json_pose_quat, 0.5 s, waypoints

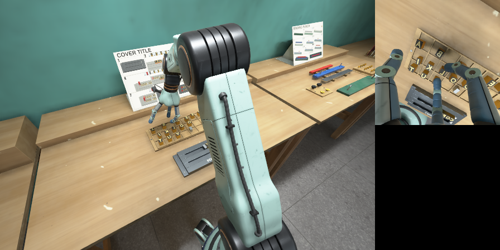R 450 -233 88, 7 17 -98, -41 -89 -18, 71, tips 0 -82 147, 21 12 146, -21 12 147. Base. Camera 28 146 577, 45 -57 -69, -78 -62 0
{"arm": {"position": [0.450, -0.233, 0.088], "rotation": [0.091, -0.972, 0.214, -0.017], "gripper": 0.071, "thumb": [0.000, -0.082, 0.147], "index": [0.021, 0.012, 0.146], "middle": [-0.021, 0.012, 0.147]}, "base": [0.000, 0.000, 0.000]}

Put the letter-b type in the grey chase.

{"arm": {"position": [0.479, -0.228, 0.058], "rotation": [0.095, -0.971, 0.218, -0.027]}}
